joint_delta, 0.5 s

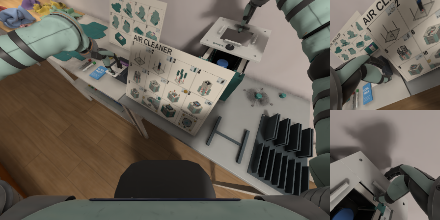R joints 88 52 -47 62 83 -110 89, 692 -323 263, -2 -1 -100, 84 -54 -1, 50, tips 12 9 104, 18 71 105, 3 72 105. L joints 73 72 -55 107 101 -81 57, 536 223 159, -17 0 -99, -93 35 15, 38, tips 13 -35 104, 17 -86 105, 3 -85 105. Torso joints 212. Base. Head 0 52. Camera 153 2 511, 48 0 -88, 0 -100 0

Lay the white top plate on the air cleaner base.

R447498493527463549509485t502534491i499480497m500486497 L500500500501500500500501t500500500m501500500 B500500500 E500499
